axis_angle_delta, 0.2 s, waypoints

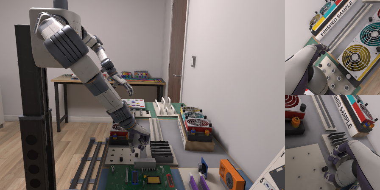R 446 -288 853, 0 0 -100, 77 64 1, 29, tips 15 25 124, 23 69 125, 7 69 125, -10 40 66, -22 39 60. L 339 250 972, 0 0 -100, -94 34 0, 96, tips 15 28 114, 21 -121 115, 4 -122 116, -13 -122 112, -28 -117 92. Base. Camera 419 -1158 1299, 5 97 -22, 100 -4 3

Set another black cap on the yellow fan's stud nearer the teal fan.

right position: 0.0 0.0 -1.8; rotation: -0.71 0.06 0.71 0.7; gripper: 2.0; thumb: 0.0 0.5 0.0; index: 0.0 -0.4 0.0; middle: 0.0 -0.5 0.0; ring: 0.0 0.0 0.0; little: 0.1 0.0 -0.1
left position: 0.0 0.0 0.0; thumb: 0.0 0.0 0.0; middle: 0.0 0.0 0.0; ring: 0.0 0.1 0.0; little: 0.0 -0.2 -0.1
base: 0.0 0.0 0.0
